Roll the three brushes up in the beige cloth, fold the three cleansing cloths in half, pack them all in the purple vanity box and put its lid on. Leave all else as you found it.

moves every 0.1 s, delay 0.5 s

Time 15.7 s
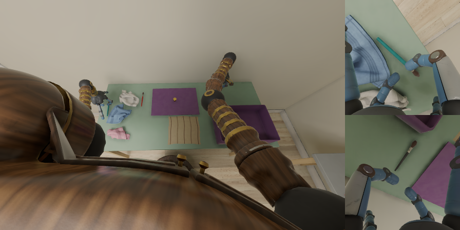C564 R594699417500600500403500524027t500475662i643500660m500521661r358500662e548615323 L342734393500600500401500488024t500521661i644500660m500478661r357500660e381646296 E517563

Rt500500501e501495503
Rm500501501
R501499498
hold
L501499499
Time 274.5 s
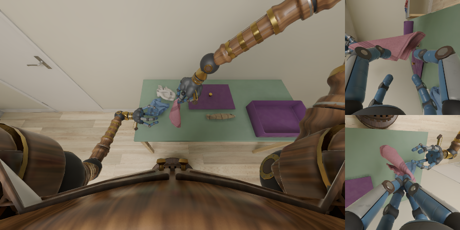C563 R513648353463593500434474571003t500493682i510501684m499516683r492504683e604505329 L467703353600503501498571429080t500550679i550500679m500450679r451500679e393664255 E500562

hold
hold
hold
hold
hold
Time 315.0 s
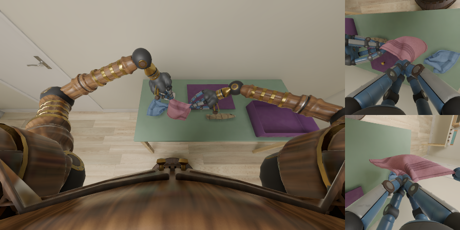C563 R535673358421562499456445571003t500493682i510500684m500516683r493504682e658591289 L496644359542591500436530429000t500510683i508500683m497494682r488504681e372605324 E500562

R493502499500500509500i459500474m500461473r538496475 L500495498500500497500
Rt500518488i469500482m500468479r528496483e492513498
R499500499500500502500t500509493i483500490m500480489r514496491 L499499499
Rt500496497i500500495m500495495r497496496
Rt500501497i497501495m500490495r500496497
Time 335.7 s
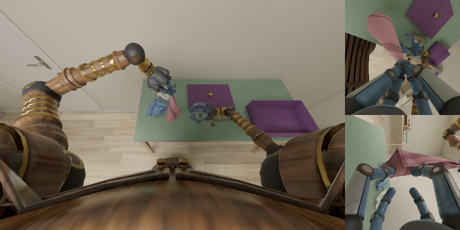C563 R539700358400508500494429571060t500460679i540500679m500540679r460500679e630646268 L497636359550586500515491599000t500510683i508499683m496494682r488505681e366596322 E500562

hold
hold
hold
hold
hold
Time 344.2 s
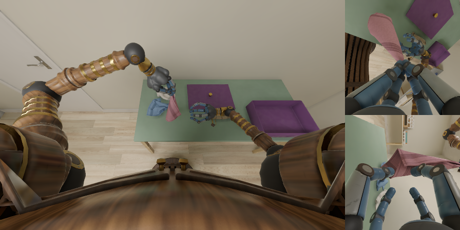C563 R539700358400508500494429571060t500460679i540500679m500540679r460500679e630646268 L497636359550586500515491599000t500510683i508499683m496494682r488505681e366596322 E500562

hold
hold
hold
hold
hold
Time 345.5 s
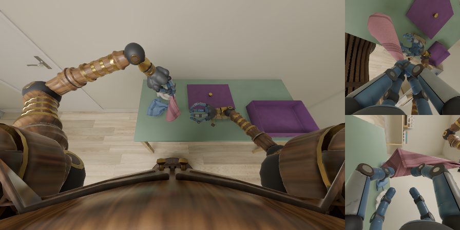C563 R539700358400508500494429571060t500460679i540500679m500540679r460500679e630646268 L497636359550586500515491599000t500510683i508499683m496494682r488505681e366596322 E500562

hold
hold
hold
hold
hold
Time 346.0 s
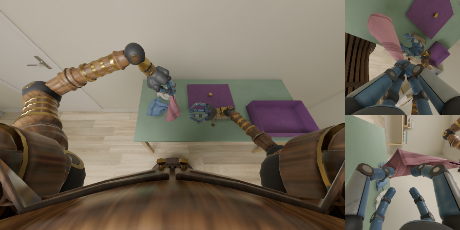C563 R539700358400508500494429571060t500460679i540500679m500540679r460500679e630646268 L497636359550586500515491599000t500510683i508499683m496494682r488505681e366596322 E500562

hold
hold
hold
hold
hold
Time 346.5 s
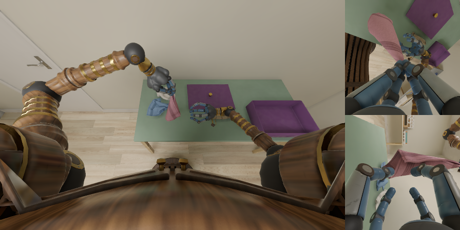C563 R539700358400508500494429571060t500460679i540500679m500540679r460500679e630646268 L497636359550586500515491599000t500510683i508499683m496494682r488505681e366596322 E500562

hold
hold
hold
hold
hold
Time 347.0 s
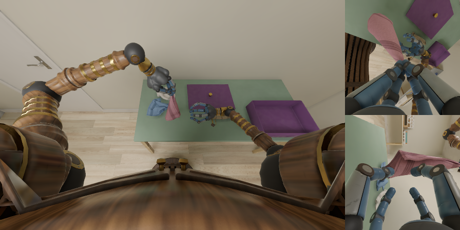C563 R539700358400508500494429571060t500460679i540500679m500540679r460500679e630646268 L497636359550586500515491599000t500510683i508499683m496494682r488505681e366596322 E500562

hold
hold
hold
hold
hold
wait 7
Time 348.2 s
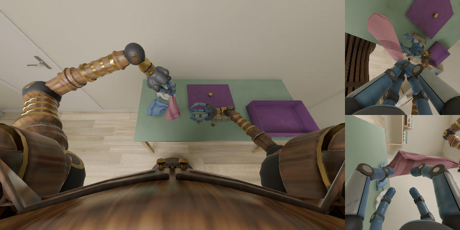C563 R539700358400508500494429571060t500460679i540500679m500540679r460500679e630646268 L497636359550586500515491599000t500510683i508499683m496494682r488505681e366596322 E500562

hold
hold
hold
hold
hold
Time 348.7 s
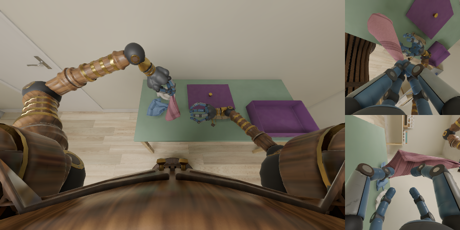C563 R539700358400508500494429571060t500460679i540500679m500540679r460500679e630646268 L497636359550586500515491599000t500510683i508499683m496494682r488505681e366596322 E500562

hold
hold
hold
hold
hold
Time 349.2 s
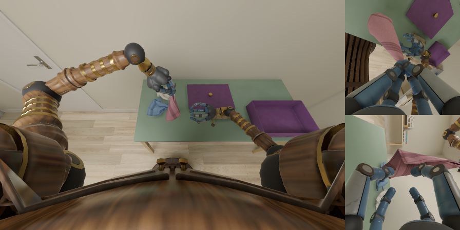C563 R539700358400508500494429571060t500460679i540500679m500540679r460500679e630646268 L497636359550586500515491599000t500510683i508499683m496494682r488505681e366596322 E500562

hold
hold
hold
hold
hold
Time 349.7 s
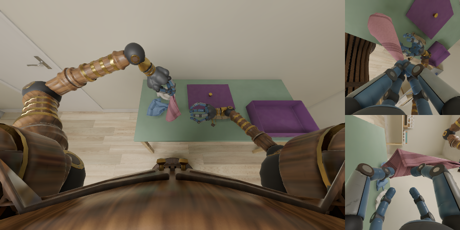C563 R539700358400508500494429571060t500460679i540500679m500540679r460500679e630646268 L497636359550586500515491599000t500510683i508499683m496494682r488505681e366596322 E500562

hold
hold
hold
hold
hold
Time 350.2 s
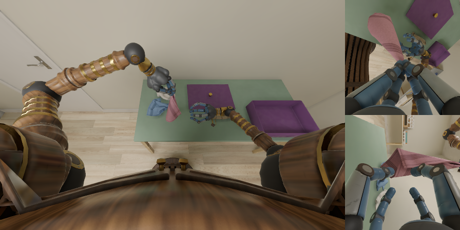C563 R539700358400508500494429571060t500460679i540500679m500540679r460500679e630646268 L497636359550586500515491599000t500510683i508499683m496494682r488505681e366596322 E500562

hold
hold
hold
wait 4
R498499499500498500500t500499500i501500500m500501500r499500500
R495499498500497501500i502500500m500502500
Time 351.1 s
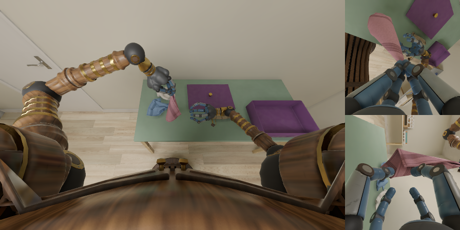C563 R539700358400508500494429571060t500460679i540500679m500540679r460500679e630646268 L497636359550586500515491599000t500510683i508499683m496494682r488505681e366596322 E500562

R492498497500496501500t500499500
R489497496500495501500t500498500m500502500r498500500
R487496496500495501500i501500500
R484496495500494502500t500498500i501500500r498500500e494499517
R484496495500494502500i501500500m500501500
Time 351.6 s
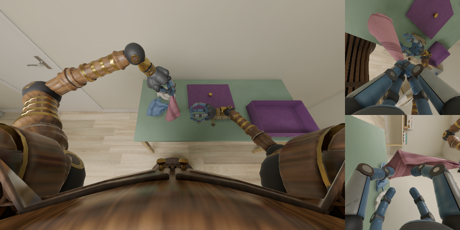C563 R538700358400508498493429571061t500460679i540500679m500540679r460500679e630646269 L497636359550586500515491599000t500510683i508499683m496494682r488505681e366596322 E500562

R484497495500495501500t500499500i502500500m500502500r498500500
R485497495500496501500t500499500
R485497495500497501500m500501500r499500500
R486498496500498501500
R486499496r501500500e496501506
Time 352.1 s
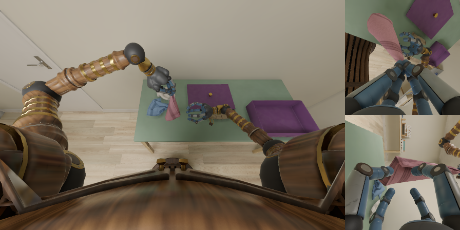C563 R532699356401505488488429570066t500457679i542500679m500542679r458500679e628646275 L497636359550586500515491599000t500510683i508499683m496494682r488505681e366596322 E500562

R486499496
R485499496t500501500i499500500
R486499497
R488499497m500499500r501500500
R491499497
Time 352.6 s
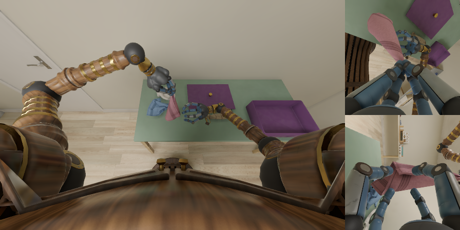C563 R524698354402503482485429569068t500456679i544500679m500544679r456500679e624647279 L497636358550586500515491599000t500510683i508499683m496494682r488505681e366596322 E500562

R494499498
R497499499
hold
Rr499500500
hold
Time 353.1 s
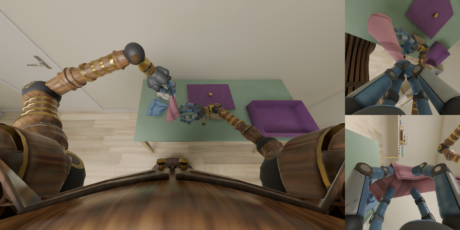C563 R517697353402503482485429569067t500457679i543500679m500543679r457500679e622648279 L497636358550586500515491599000t500510683i508499683m496494682r488505681e366596322 E500562

hold
hold
hold
hold
hold
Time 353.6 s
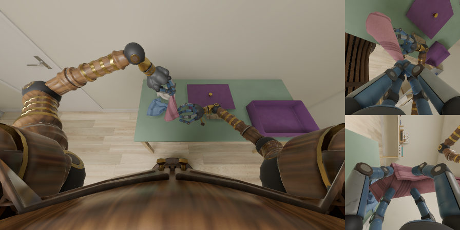C563 R516697353402503482485429569066t500457679i543500679m500543679r457500679e622649279 L497636358550586500515491599000t500510683i508499683m496494682r488505681e366596322 E500562

hold
hold
hold
hold
hold
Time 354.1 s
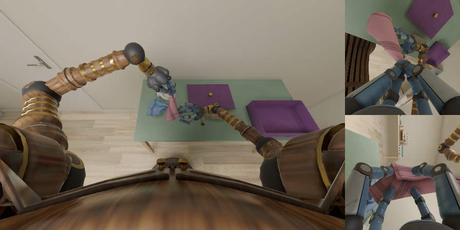C563 R516697353402503482485429569066t500457679i543500679m500543679r457500679e622649279 L497636358550586500515491599000t500510683i508499683m496494682r488505681e366596322 E500562

hold
hold
hold
hold
hold
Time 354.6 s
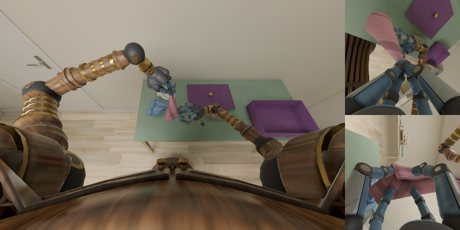C563 R516697353402503482485429569066t500457679i543500679m500543679r457500679e622649279 L497636358550586500515491599000t500510683i508499683m496494682r488505681e366596322 E500562

hold
hold
hold
hold
hold
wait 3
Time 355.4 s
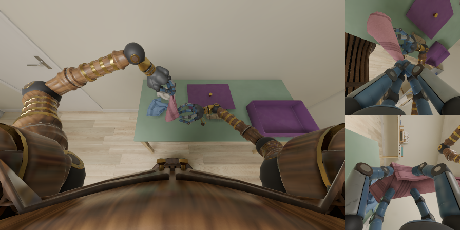C563 R516697353402503482485429569066t500457679i543500679m500543679r457500679e622649279 L497636358550586500515491599000t500510683i508499683m496494682r488505681e366596322 E500562

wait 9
R499499498500503500500t500501500i499500500r501500500
R498499497500506500500t500504498i494500498m500494498r506500498
R497500496500509500500t500502500i498500500m500498500r502500500e503504479
R497500495500511500500t500502499i497500499m500497499r503500499
R497500495500511500500t500507498i490500497m500490497r510500497
R496501495500511500500t500503501i497500501m500497501r503500501
R496501496500510500500i498500501r502500501
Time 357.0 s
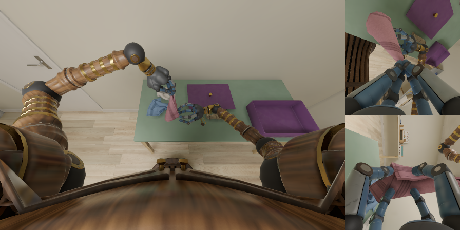C563 R516697353401503484486429569066t500457679i543500679m500543679r457500679e622649277 L497636358550586500515491599000t500510683i508499683m496494682r488505681e366596322 E500562

R496500496500509500500t500501502i500500502m500500502r500500502
R496499496500507499500t500504501i497500501m500496501r504500501
R497499497500504500500t500505498i494500498m500493498r506500498
R498499497500503500500t500512495i484500493m500484493r516500493
R498499496500503500500t500505500i496500500m500496500r504500500
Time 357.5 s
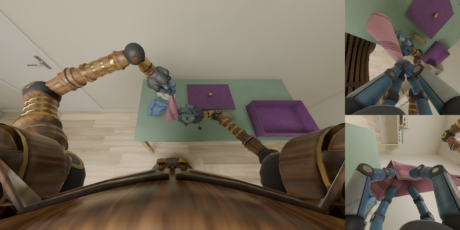C563 R514698352400503503500429571051t500464677i534500677m500534677r466500677e623653262 L497636359551586500515491599000t500510683i508499683m496494682r488505681e366596322 E500562

R498499496t500501502m500500502
R498499497501502500500t500499503i503500504m500503504r497500504
R498499497500502500500t500504500i498500501m500498501r502500501
R498500497500502500500t500505500i496500500m500496500r504500500
R498500497500502500500t500505500i495500500m500495500r505500500
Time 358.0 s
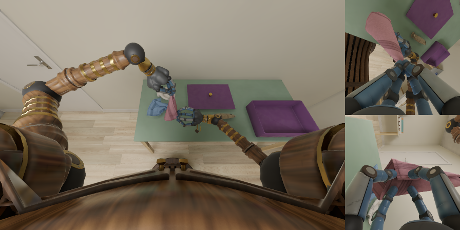C563 R512698351401503515508429570040t500470677i529500676m500529677r471500677e623655253 L497636359551586500515491599000t500510683i508499683m496494682r488505681e366596323 E500562

R499499497t500505500i495500500m500495500r505500500
R499499497500501500500i495500500m500495500r505500500
Rt500504498i494500497m500494497r506500497
R499499498t500511494i484500491m500484491r516500491
Rt500518490i475500485m500475485r525500485
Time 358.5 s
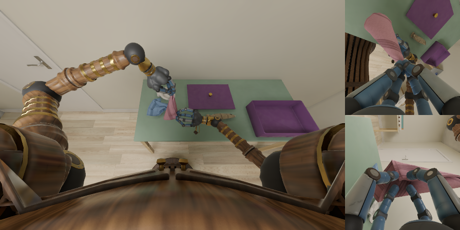C563 R511698350402504519511429570032t500475679i526500679m500526679r474500679e622655250 L497636359550586500515491599000t500510683i508499683m496494682r488505681e366596323 E500562

R499500498t500516491i477500486m500477486r523500486
Ri483501489m502482489
hold
R500499498i484503490
Rt500513492
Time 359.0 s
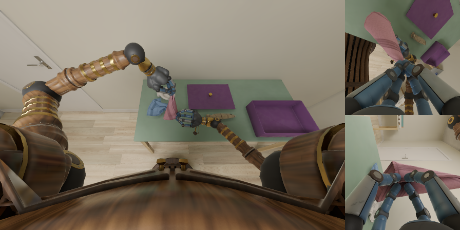C563 R510698349402503521512429570014t500483677i516500676m500516676r484500676e622656248 L497636359550586500515491599000t500510683i508499683m496494682r488505681e366596323 E500562

hold
hold
hold
hold
Rm502483489
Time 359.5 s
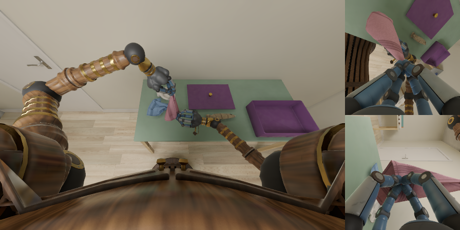C563 R510698349402503521512429570004t500487675i510497673m498510673r487501675e622656248 L497636359550586500515491599000t500510683i508499683m496494682r488505681e366596323 E500562

hold
hold
hold
hold
hold
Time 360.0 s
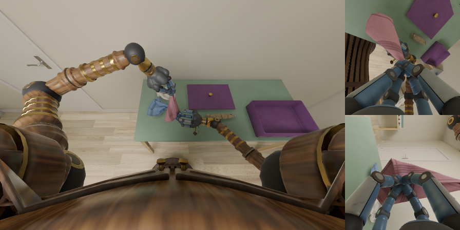C563 R510698349402503521512429570003t500487675i510497673m498510673r487501675e622656248 L497636359550586500515491599000t500510683i508499683m496494682r488505681e366596323 E500562

hold
hold
hold
hold
hold
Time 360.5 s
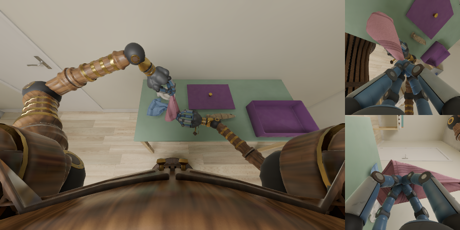C563 R510698349402503521512429570003t500487675i510497673m498510673r487501675e622656248 L497636359550586500515491599000t500510683i508499683m496494682r488505681e366596323 E500562

hold
hold
hold
hold
hold
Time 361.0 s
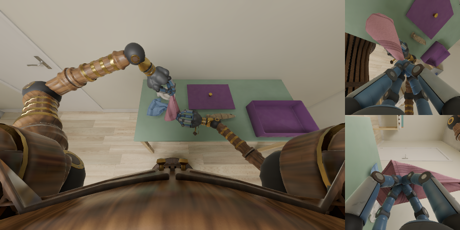C563 R510698349402503521512429570003t500487675i510497673m498510673r486501675e622656248 L497636359550586500515491599000t500510683i508499683m496494682r488505681e366596323 E500562

hold
hold
hold
Rr521499486
hold
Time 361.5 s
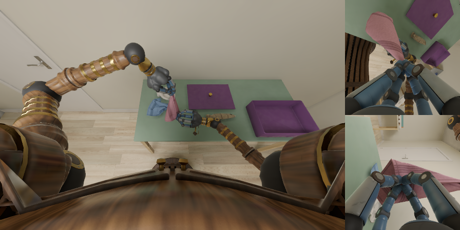C563 R510698349402503521512429570003t500487675i510497673m498510673r486501675e622656248 L497636359550586500515491599000t500510683i508499683m496494682r488505681e366596323 E500562

hold
hold
hold
hold
hold
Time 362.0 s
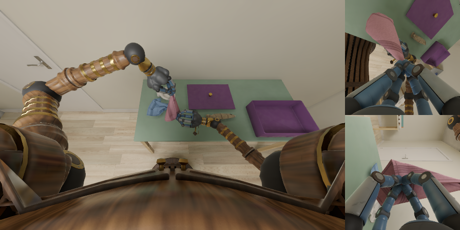C563 R510698349402503521512429570003t500487675i510497673m498510673r486501675e622656248 L497636359550586500515491599000t500510683i508499683m496494682r488505681e366596323 E500562

hold
hold
hold
hold
hold
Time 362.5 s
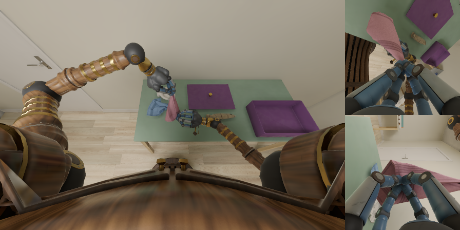C563 R510698349402503521512429570003t500488675i510497673m498510673r486501675e622656248 L497636359550586500515491599000t500510683i508499683m496494682r488505681e366596323 E500562

hold
hold
hold
hold
hold
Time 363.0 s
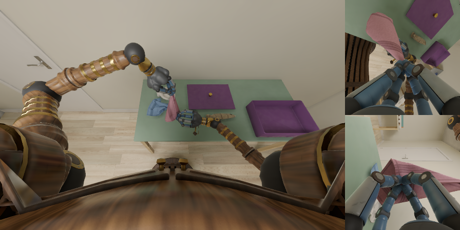C563 R510698349402503521512429570003t500488675i510497673m498510673r486501675e622656248 L497636359550586500515491599000t500510683i508499683m496494682r488505681e366596323 E500562

hold
hold
hold
hold
hold
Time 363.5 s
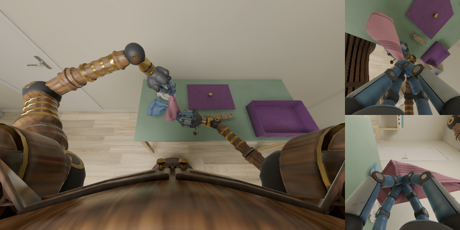C563 R510698349402503521512429570003t500488675i510497673m498510673r486501675e622656248 L497636359550586500515491599000t500510683i508499683m496494682r488505681e366596323 E500562

hold
hold
hold
hold
hold
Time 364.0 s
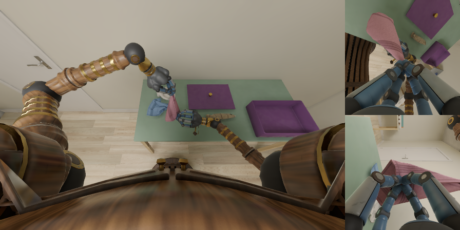C563 R510698349402503521512429570003t500488675i510497673m498510673r486501675e622656248 L497636359550586500515491599000t500510683i508499683m496494682r488505681e366596323 E500562

hold
R501499499500500498500 L500500499499497501500
R502498499500500497500 L499500499497495501500
R504498499500499497500e511492508 L499500499496493500500
R506498500499499496500e513490509 L499501499496492500500
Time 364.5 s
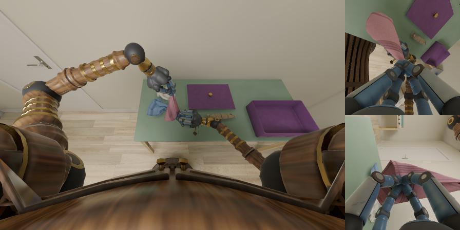C563 R510698349402503521512429570003t500488675i510497673m498510673r486501675e622656248 L497636359550586500515491599000t500510683i508499683m496494682r488505681e366596323 E500562

R509497500499499495500e514489507 L499502499495491501500
R510496500499500495500e514488506 L499502498495490501500
R512496501499500495500e516487507 L498502498494490501500
R512496500499499494500 L498503499494489501500
R513496501499499494500 L498503499494489500500
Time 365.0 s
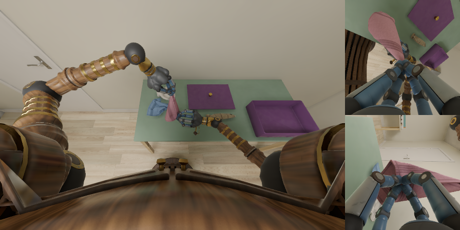C563 R511698349402507520509429570003t500488675i510497673m498510673r486501675e625653249 L497637359550587500508495600000t500510683i508499683m496494682r488505681e366596323 E500562

R513495501499499494500 L498503499494489500500
R513495501499499494500 L497504499494488501500
R512495501499499494500 L497504499494488501500
R512495501499499494500 L497503498494489501500
R511495501499500495500 L497503498494490501500e499499500
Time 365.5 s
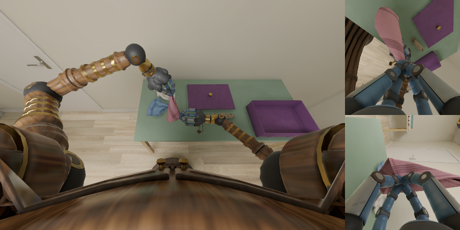C563 R517697350403517519502430572003t500488675i510497673m498510673r486501675e634646252 L496638359548588500489506599000t500510683i508499683m496494682r488505681e366597323 E500562

R506496500500500497500 L499502499496494500500
L499500499499498500500
hold
hold
hold
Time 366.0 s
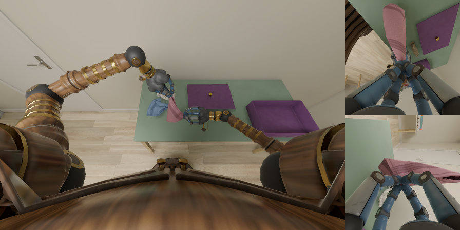C563 R524695351405528516492432573003t500488675i510497673m498510673r486501675e643637257 L495641359547588500468517593000t500510683i508499682m495494682r487505681e366599321 E500562

hold
hold
hold
hold
hold
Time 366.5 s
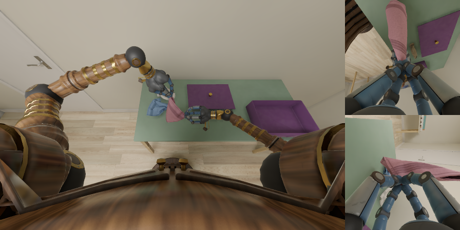C563 R526694351406531516491432573003t500488675i510498673m498510673r486501675e645634257 L494641359547588500462520591000t500510683i507499682m495494682r487505681e366599321 E500562

hold
hold
hold
hold
hold
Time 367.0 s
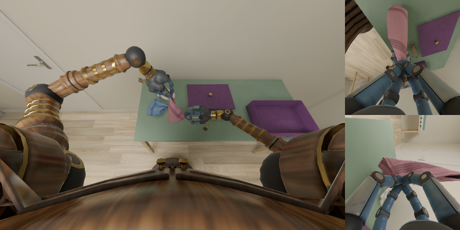C563 R526694351406531516491432573003t500488675i510498673m498510673r486501675e645634257 L494641359547588500463520591000t500510683i507499682m495494682r487505681e366599321 E500562

hold
hold
hold
hold
hold
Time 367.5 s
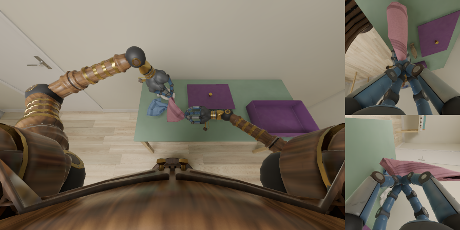C563 R526694351406531516491432573003t500488675i510498673m498510673r486501675e645634257 L494641359547588500463520591000t500510683i507499682m495494682r487505681e366599321 E500562

hold
hold
hold
hold
hold
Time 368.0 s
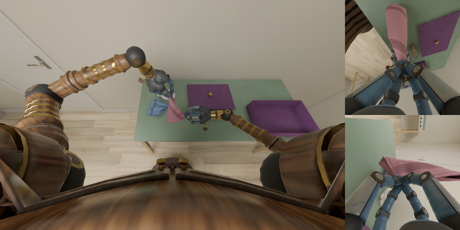C563 R526694351406531516491432573002t500488675i510498673m498510673r486501675e645634257 L494641359547588500463520591000t500510683i507499682m495494682r487505681e366599321 E500562

hold
hold
hold
hold
hold
